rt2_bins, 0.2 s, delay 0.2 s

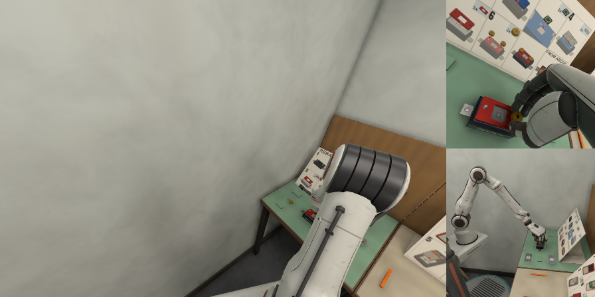R 408 -464 64, 0 -3 -100, 18 -98 3, 16, tips 22 48 176, 34 85 178, 8 86 178, -14 57 90, -30 56 81. Base. Camera 28 139 840, 82 -14 -56, -17 -99 0

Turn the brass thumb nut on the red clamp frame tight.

0 128 127 128 128 127 51 252 129 131 127 128 126 128 128 128 128 128 129 126 127 129 127 128 128 128
